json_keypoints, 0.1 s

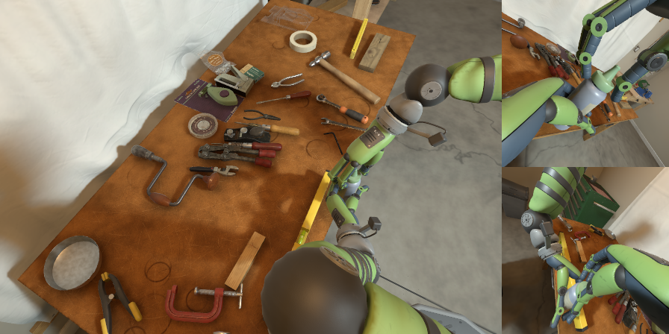R 585 255 212, 0 -1 -100, -17 99 -1, 48, tips 15 10 147, 23 72 144, 6 73 144. L 591 214 122, 50 -79 -35, -83 -56 9, 14, tips 15 -29 148, 22 -62 142, 6 -55 141. Camera 286 574 862, 52 -12 -85, -27 -96 -3
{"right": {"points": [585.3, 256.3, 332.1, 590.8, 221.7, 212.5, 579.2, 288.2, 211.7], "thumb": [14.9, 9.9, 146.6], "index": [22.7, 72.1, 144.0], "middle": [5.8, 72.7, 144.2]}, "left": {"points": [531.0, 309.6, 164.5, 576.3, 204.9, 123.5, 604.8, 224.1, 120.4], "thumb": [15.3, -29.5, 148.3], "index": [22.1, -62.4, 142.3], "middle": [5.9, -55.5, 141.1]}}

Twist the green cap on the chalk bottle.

{"right": {"points": [584.8, 255.4, 333.0, 572.7, 221.2, 213.2, 596.6, 288.4, 212.8], "thumb": [14.8, 7.6, 146.6], "index": [22.6, 73.3, 144.0], "middle": [5.8, 73.3, 144.2]}, "left": {"points": [530.8, 309.7, 164.7, 581.8, 209.2, 122.4, 598.4, 220.3, 120.6], "thumb": [20.1, -62.4, 141.8], "index": [20.9, -45.3, 138.2], "middle": [6.1, -51.2, 139.0]}}
